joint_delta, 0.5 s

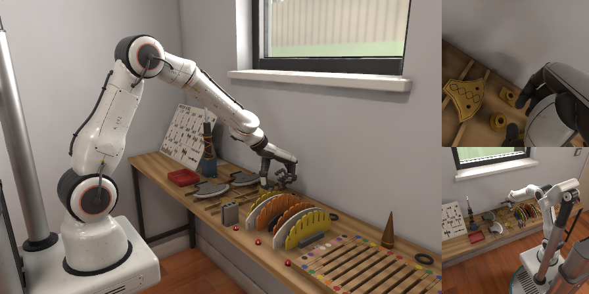R joints -5 23 107 -49 23 43, 705 18 56, -2 -11 -99, 99 -15 0, 16, tips 24 40 155, 24 93 157, 9 61 105, -14 57 94, -30 56 85. Torso joints 369. Base. Camera -50 -785 555, 51 81 -29, 84 -55 -4

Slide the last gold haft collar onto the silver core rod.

R499506497465510528501t500500500i500500500m500500501r500500500l501500500 B500500500
